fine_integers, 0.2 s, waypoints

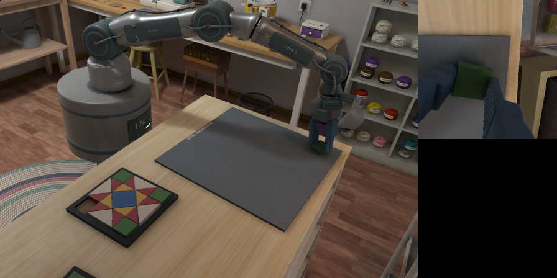R 834 67 41, 19 -9 -98, 88 -42 21, 41. Base. Camera 874 -935 676, -34 75 -57, 89 45 6
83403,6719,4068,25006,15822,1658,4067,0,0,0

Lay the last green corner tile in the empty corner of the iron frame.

82637,5872,5673,25007,15821,1660,3682,0,3,0
